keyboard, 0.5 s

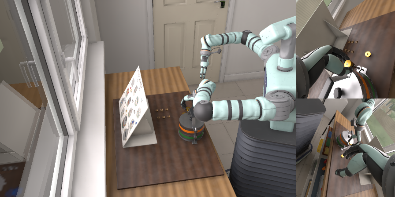R 305 939 1460, -1 100 0, -38 0 -93, 48, tips 13 9 105, 20 69 106, 5 69 105. L 189 1025 1241, 0 100 -1, 92 0 -39, 20, tips 12 -23 104, 19 -56 105, 5 -56 105. Base. Camera 1954, -3 61 80, 100 4 0

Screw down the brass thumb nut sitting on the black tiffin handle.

L> s2 e56 l1 x16 thumb 1 -3 -1 index 1 1 0 middle 0 2 0
